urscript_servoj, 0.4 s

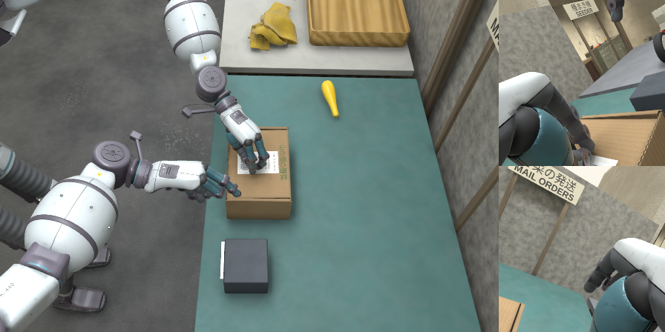R joints 106 61 -105 137 -1 -82 107, 662 -195 222, 58 2 -82, 80 -19 56, 59, tips 21 4 153, 21 113 155, 9 54 93. L joints 112 40 -116 106 -8 -18 102, 748 -36 117, 28 -39 -88, -63 62 -48, 0, tips 21 -50 149, 30 -62 154, 6 -61 153. Torso joints 473. Base. Camera 751 -792 1168, -1 58 -81, 100 2 0
servoj([1.8563, 1.0611, -1.8275, 2.3973, -0.0183, -1.4267, 1.8657]) # right
rq_move(128) # right
set_thumb([0.021, 0.004, 0.153]) # right
set_index([0.021, 0.113, 0.155]) # right
set_middle([0.009, 0.054, 0.093]) # right
servoj([1.9535, 0.6939, -2.0206, 1.8429, -0.1443, -0.3090, 1.7819]) # left
rq_move(255) # left
set_thumb([0.021, -0.050, 0.149]) # left
set_index([0.030, -0.062, 0.154]) # left
set_middle([0.006, -0.061, 0.153]) # left
set_torso([0.473])
set_base([0.000, 0.000, 0.0000])

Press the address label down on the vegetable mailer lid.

servoj([1.8573, 1.0997, -1.8181, 2.3984, -0.0240, -1.3910, 1.8557]) # right
rq_move(78) # right
set_thumb([0.022, -0.013, 0.151]) # right
set_index([0.022, 0.129, 0.153]) # right
servoj([1.9428, 0.6517, -1.9933, 1.6851, -0.1165, -0.1920, 1.7685]) # left
set_thumb([0.021, -0.043, 0.151]) # left
set_middle([0.006, -0.063, 0.154]) # left
